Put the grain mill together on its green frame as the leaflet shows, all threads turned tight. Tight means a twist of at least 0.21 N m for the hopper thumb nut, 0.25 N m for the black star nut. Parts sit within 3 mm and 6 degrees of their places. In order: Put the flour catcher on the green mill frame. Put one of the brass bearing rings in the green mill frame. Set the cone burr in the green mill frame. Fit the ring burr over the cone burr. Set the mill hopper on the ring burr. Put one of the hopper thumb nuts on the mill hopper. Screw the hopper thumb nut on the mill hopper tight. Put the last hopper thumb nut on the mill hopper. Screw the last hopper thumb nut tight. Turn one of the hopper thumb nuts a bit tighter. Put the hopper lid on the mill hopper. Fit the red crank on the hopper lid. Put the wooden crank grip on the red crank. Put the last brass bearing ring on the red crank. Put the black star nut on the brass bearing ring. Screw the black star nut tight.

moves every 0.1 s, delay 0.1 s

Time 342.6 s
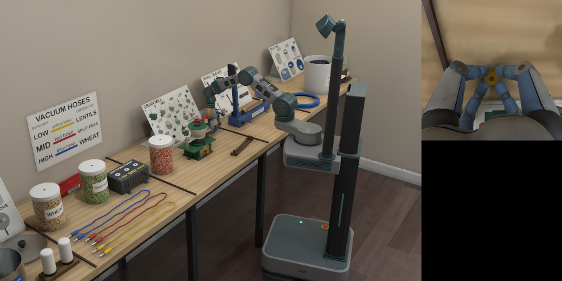C526 R499815915500600500401500486025t500478657i522500657m500522657r478500657e553715882

R500496500
R500494500
R500486500
R500477499
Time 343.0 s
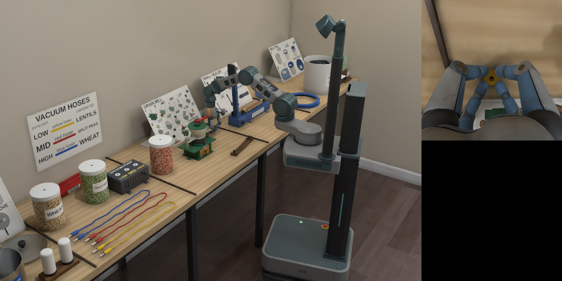C526 R499813915500600500401500486025t500478657i522500657m500522657r478500657e554713882

R500466499
R500458499
R501448498
R503443494
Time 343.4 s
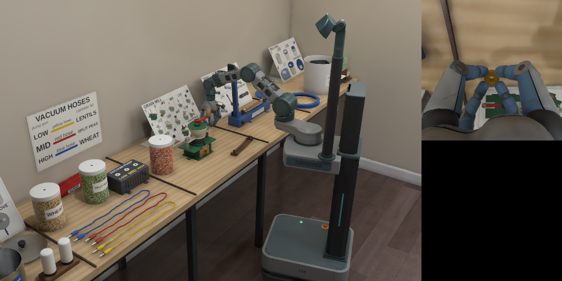C526 R499797915500600500401500486025t500478657i522500657m500522657r478500657e558706879

R506443483
R511449471
R515456460
R517462454e527473474
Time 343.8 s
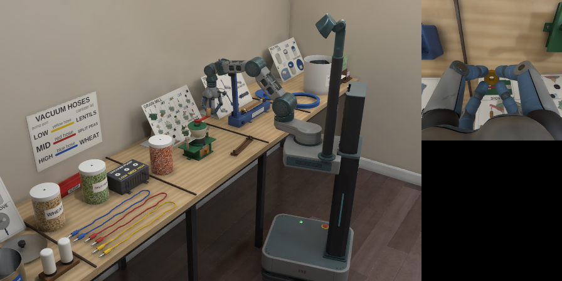C526 R502775906499600500401499486025t500478657i522500657m500522657r478500657e566694870

R518465452
R519465452
R519465451t500506497
R516466450
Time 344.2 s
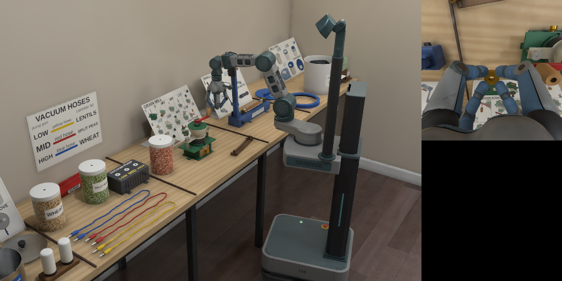C526 R510759886499600500401499486025t500478657i522500657m500522657r478500657e579685859

R504470450
R489475450
R469485455
R455494461
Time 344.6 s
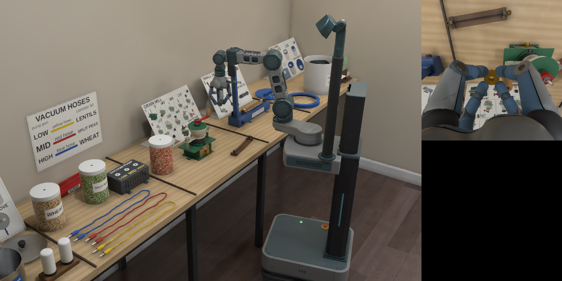C526 R509747866499600500401499486025t500478657i522500657m500522657r478500657e578684850

R448500466
R447502468
R453503472e451525488
R461506476
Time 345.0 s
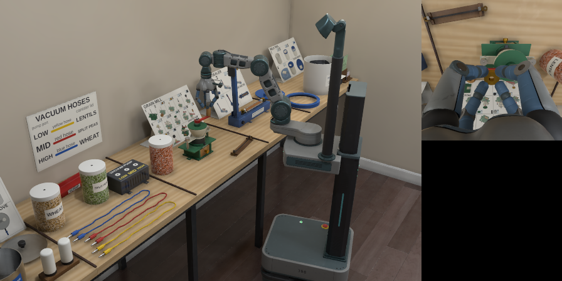C526 R488747851501600500401501486025t500478657i522500657m500522657r478500657e557693844

R476513486
R490518494t500505498m500489495
R499513500
R501504502500500500500
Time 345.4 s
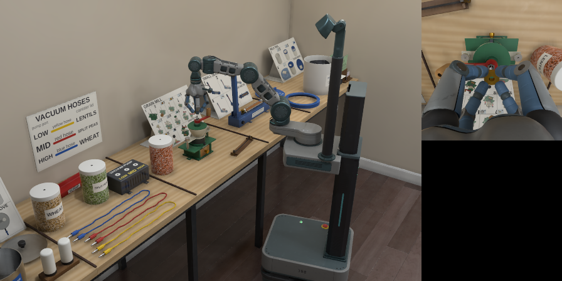C526 R480753846501600500401501486025t500478657i522500657m500522657r478500657e551697842

R500500500
hold
hold
R500500500500500501500
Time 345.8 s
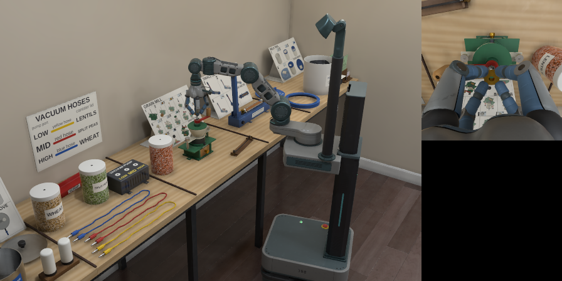C526 R480753846501600500401501486025t500478657i522500657m500522657r478500657e551697842

R499503500
R500505500
R500505500
R500505500
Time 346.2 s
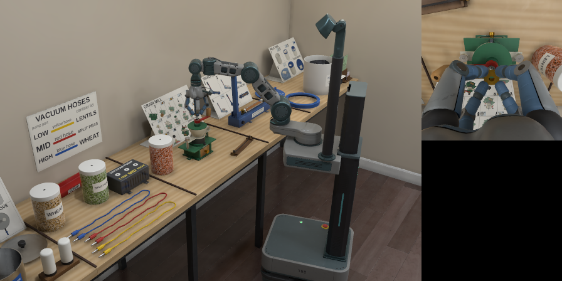C526 R480755846500600500401500486025t500478657i522500657m500522657r478500657e551696842

R500505500
R501505500
R501505500
R500505500
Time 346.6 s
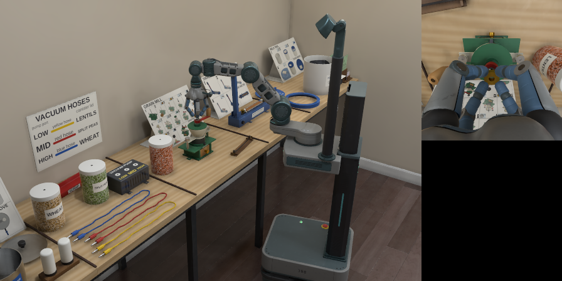C526 R480757846500600500401500486025t500478657i522500657m500522657r478500657e552696843

R500505500
R500505500
R500505500
R500505500
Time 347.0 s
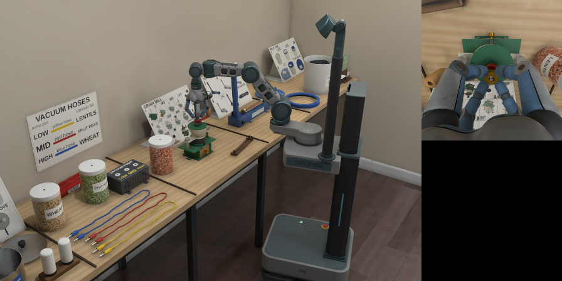C526 R480759846500600500401500486025t500478657i522500657m500522657r478500657e552696843

R500505500
R500505500
R500500500
hold
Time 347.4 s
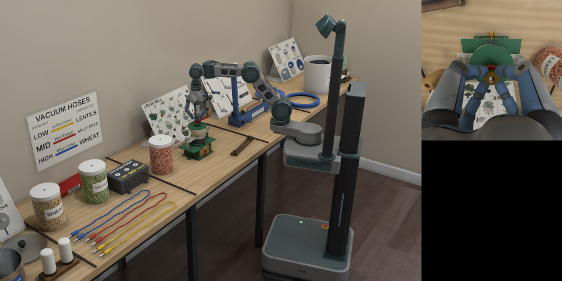C526 R480760846500600500401500486025t500478657i522500657m500522657r478500657e552696843

hold
hold
hold
hold
